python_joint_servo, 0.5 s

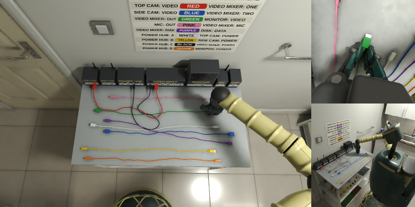R joints 106 64 60 105 -92 -77 133, 701 -444 21, 0 -11 -99, -100 5 -1, 20. Torso joints 611. Base. Camera 371 -115 1119, 33 -1 -94, -4 -100 0
arm.servo_j([1.842, 1.123, 1.050, 1.833, -1.614, -1.345, 2.319])
arm.gripper.move(0.020)
torso.move(0.611)
base.move(0.000, 0.000, 0.000)

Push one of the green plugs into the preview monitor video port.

arm.servo_j([1.880, 1.131, 1.051, 1.844, -1.599, -1.370, 2.247])
arm.gripper.move(0.000)
